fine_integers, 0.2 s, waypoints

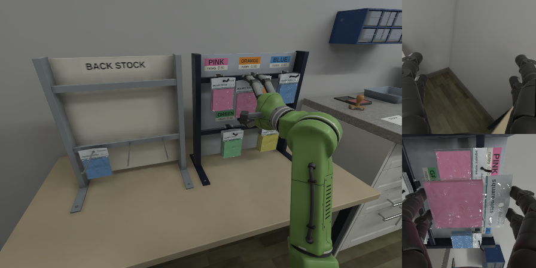R 673 -197 339, 98 20 0, 0 0 100, 112, tips 18 -65 147, 18 63 147, -18 64 147, -18 -64 147. L 325 587 371, 52 83 -20, 85 -48 21, 126, tips 18 74 147, 18 -74 147, -18 -74 147, -18 74 147. Base. Head -5 27. Camera 124 -7 511, 89 -8 -46, -9 -100 0
67324,-19720,33927,11048,13554,13569,11211,1843,-6488,14733,1842,6323,14693,-1842,6361,14704,-1842,-6369,14709,32466,58680,37095,-17303,-12178,-15862,12610,1842,7401,14657,1842,-7407,14654,-1842,-7407,14654,-1842,7408,14653,0,0,0,-865,4723

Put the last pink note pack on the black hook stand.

68078,-18722,33952,11054,13563,13633,9745,1843,-5215,15000,1842,4179,14947,-1842,4374,14915,-1842,-4174,14915,32477,58668,37098,-17302,-12179,-15864,12610,1842,7402,14657,1842,-7410,14652,-1842,-7410,14652,-1842,7409,14653,5,-1,-1,-885,4740
